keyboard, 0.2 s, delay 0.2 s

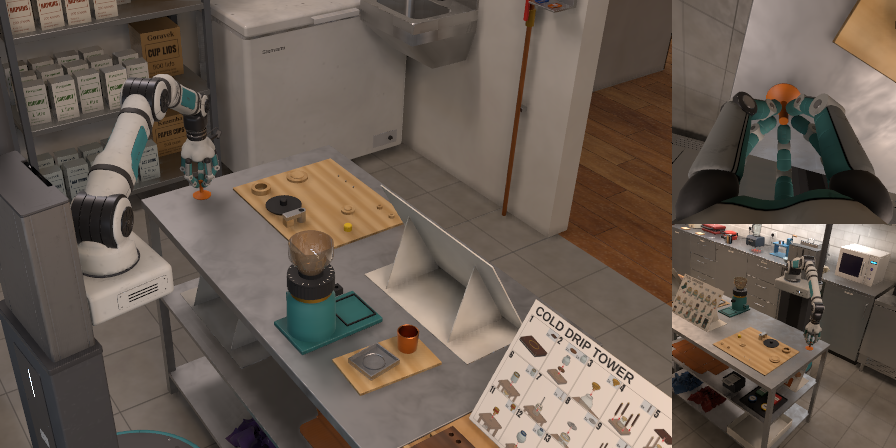R -396 1314 2274, 0 100 0, 8 0 -100, 21, tips 0 -19 146, 17 -5 145, 10 14 145, -11 15 145, -17 -6 145. Base. Camera 2146, 1 54 84, 100 -1 0

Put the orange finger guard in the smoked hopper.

> f1 x5 thumb 0 4 0 index -3 1 0 middle -2 -3 0 ring 2 -3 0 little 5 2 0
